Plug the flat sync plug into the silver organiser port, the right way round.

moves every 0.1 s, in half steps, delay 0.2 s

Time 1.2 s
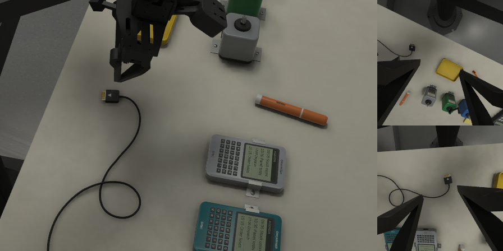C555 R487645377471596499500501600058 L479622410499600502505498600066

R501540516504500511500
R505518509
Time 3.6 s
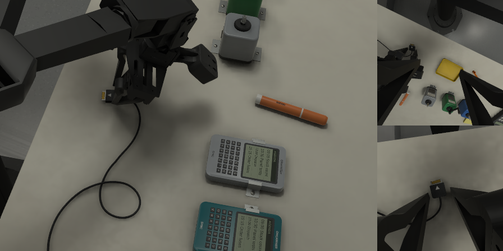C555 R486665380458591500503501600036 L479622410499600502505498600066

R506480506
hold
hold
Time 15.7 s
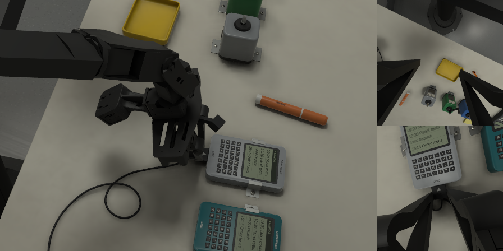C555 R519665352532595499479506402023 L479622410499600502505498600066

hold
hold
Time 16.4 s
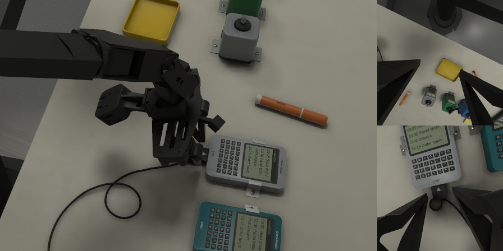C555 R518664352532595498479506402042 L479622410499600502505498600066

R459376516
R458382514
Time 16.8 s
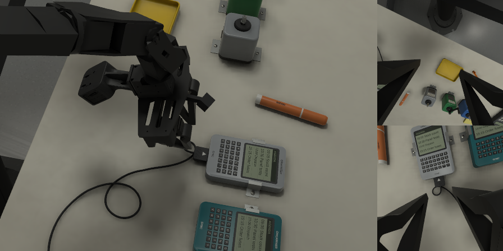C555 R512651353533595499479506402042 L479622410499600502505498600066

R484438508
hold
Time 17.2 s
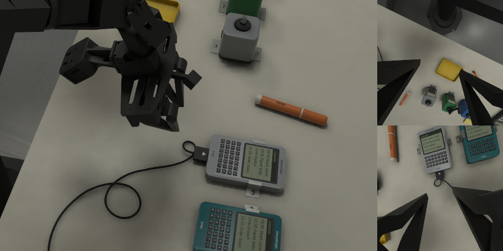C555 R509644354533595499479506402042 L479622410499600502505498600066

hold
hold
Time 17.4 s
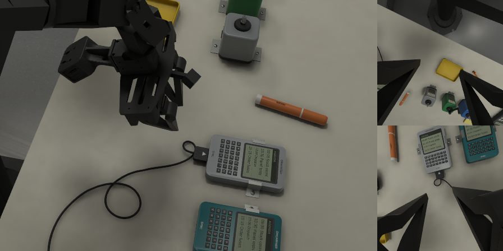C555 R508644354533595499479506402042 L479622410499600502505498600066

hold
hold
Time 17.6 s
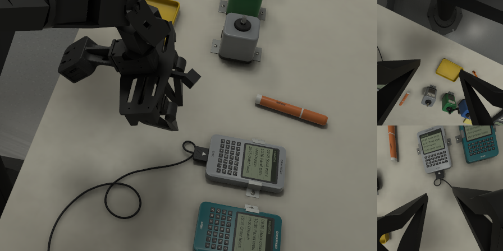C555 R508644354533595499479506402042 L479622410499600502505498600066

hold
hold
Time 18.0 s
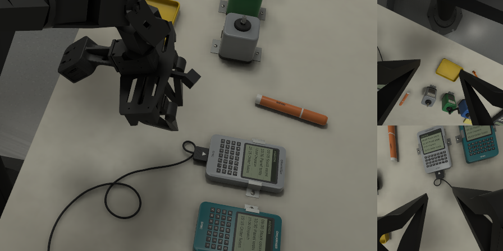C555 R508644354533595499479506402042 L479622410499600502505498600066

done
